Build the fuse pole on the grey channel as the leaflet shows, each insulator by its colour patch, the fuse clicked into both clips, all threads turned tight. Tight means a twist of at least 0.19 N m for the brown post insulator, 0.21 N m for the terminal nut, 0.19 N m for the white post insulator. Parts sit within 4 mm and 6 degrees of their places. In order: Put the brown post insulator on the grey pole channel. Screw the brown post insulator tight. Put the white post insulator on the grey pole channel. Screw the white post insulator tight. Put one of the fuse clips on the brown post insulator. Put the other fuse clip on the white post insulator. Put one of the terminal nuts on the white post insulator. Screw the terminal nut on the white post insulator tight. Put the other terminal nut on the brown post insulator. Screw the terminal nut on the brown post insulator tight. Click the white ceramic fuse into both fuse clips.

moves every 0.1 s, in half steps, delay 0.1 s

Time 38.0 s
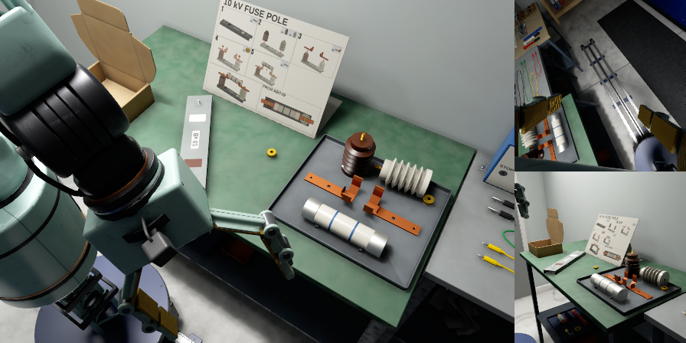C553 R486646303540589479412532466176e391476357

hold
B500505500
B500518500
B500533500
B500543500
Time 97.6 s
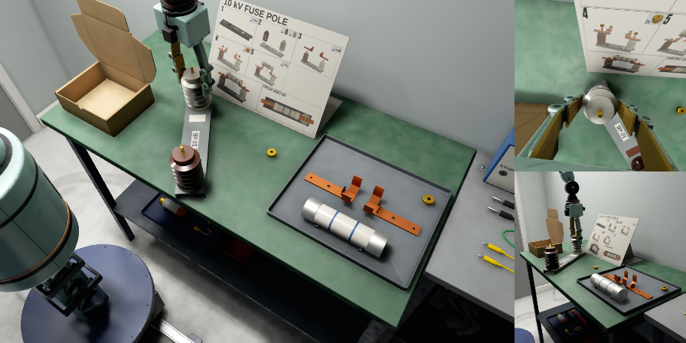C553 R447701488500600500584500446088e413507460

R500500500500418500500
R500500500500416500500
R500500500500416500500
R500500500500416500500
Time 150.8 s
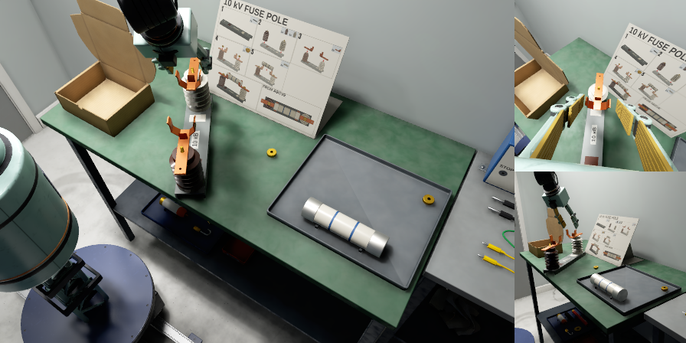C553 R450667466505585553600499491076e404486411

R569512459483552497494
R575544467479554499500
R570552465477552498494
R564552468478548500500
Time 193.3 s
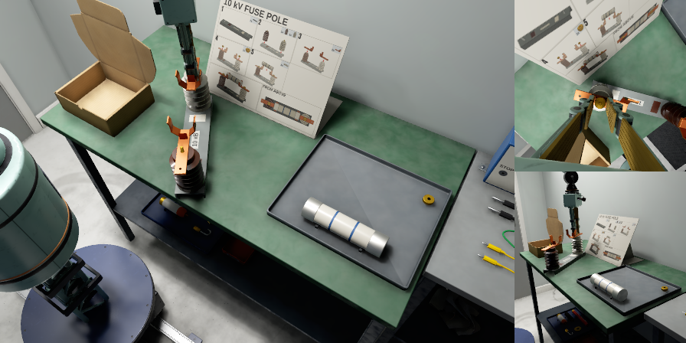C553 R447685488500600500514500401027e403497452

hold
hold
R500500500500536500500
R500500500500570500500
R500500500500586500500
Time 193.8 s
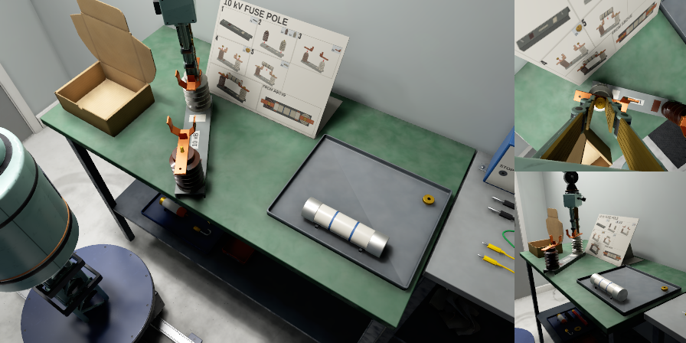C553 R447685488500600500497500400026e403497452

R499500498500586500500
R499500498500584500500
R499500498500584500500
R499500498500586500500
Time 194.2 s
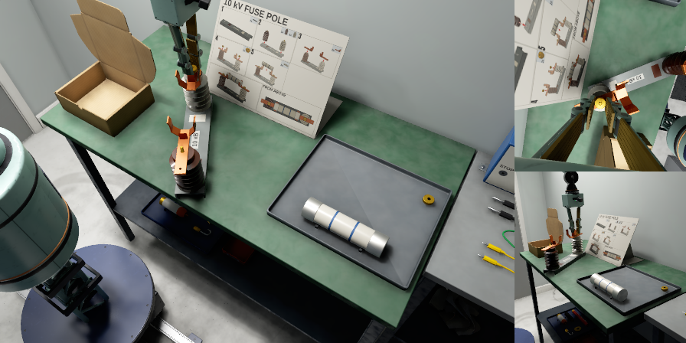C553 R447685488500600500440500420026e403497452

R499500498500586500500
R499500498500586500500
R499500498500586500500
R499500498500586500500
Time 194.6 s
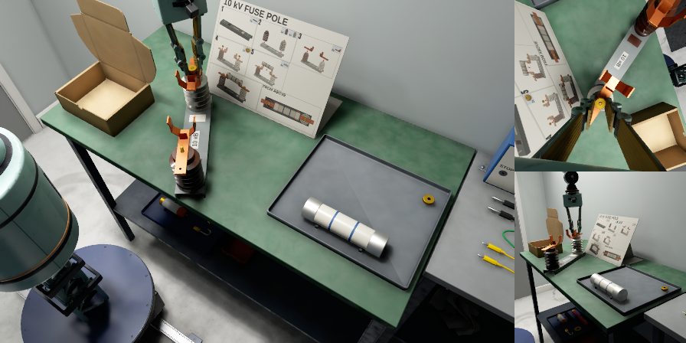C553 R447685488500600500404500471026e403497452

R499500498500586500500
R499500498500586500500
R499500498500584500500
R499500498500584500500
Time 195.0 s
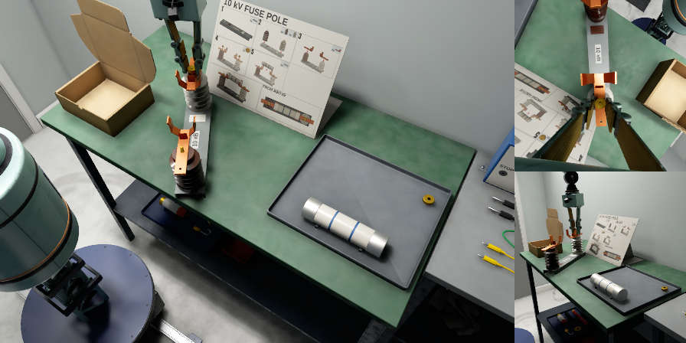C553 R447685488500600500405500532026e403497452

R497500499498586501500
R497500499498586501500
R497500499500586500500
R496500497500586500500
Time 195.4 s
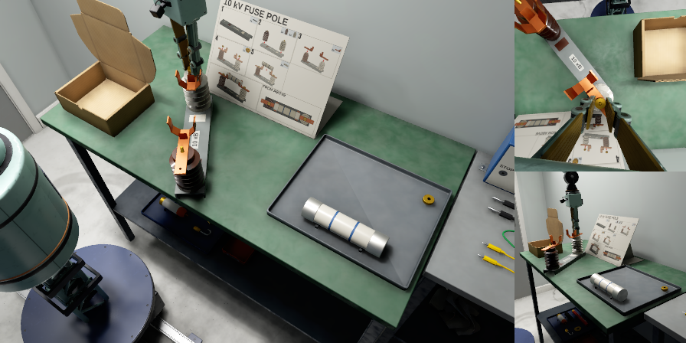C553 R447685488500600500442500581026e403497452

R497500499500586500500
R497500499501584502500
R497500499501584502500
R499500498500586500500
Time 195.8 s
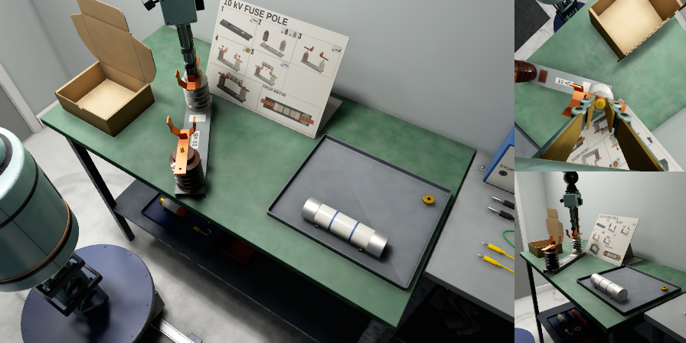C553 R447685488500600500500500600026e403497452

R500500500500586500500
R499500498500584500500
R499500498500584500500
R499500498500586500500
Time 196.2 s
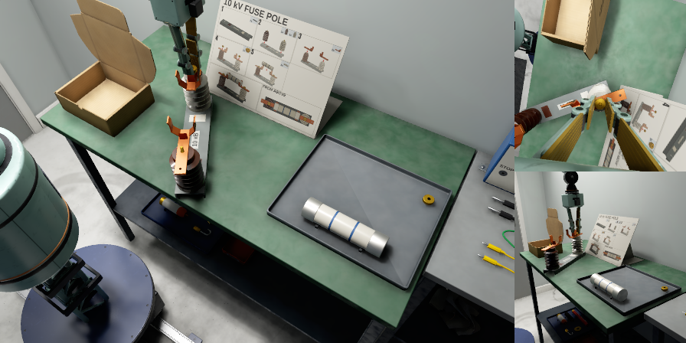C553 R447685488501600500558500581025e403497452

R499500498500586500500
R499500498500586500500
R499500498500586500500
R499500498500586500500
